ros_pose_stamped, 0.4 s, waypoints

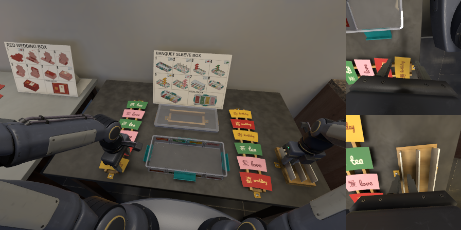R 377 -438 46, 0 0 -100, 1 -100 0, 20. L 276 240 78, 0 0 -100, -99 14 0, 62. Base. Camera 49 10 655, 65 9 -76, 13 -99 0
right_pose: {position: {x: 0.3772, y: -0.4376, z: 0.0457}, orientation: {x: 1.000, y: 0.004, z: -0.001, w: 0.002}}
right_gripper: {position: 0.0196}
left_pose: {position: {x: 0.2759, y: 0.2400, z: 0.0782}, orientation: {x: -0.656, y: 0.754, z: 0.002, w: 0.000}}
left_gripper: {position: 0.0624}
base: {forward: 0.0000, left: 0.0000, turn_left: 0.000}

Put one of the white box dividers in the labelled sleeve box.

right_pose: {position: {x: 0.3773, y: -0.4378, z: 0.0459}, orientation: {x: 1.000, y: 0.005, z: 0.000, w: 0.002}}
right_gripper: {position: 0.0016}
base: {forward: 0.0001, left: 0.0001, turn_left: 0.000}
